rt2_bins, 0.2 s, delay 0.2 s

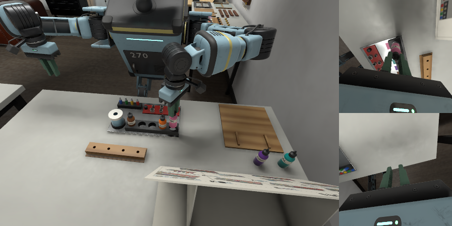R 373 -355 169, 1 0 -100, -5 -100 0, 19. L 499 164 120, 0 0 -100, 87 -50 0, 18. Base. Camera 925 183 543, -70 -5 -71, -10 100 2

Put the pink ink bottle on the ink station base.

0 128 128 128 128 128 128 212 128 128 121 128 128 128 255 128 128 128
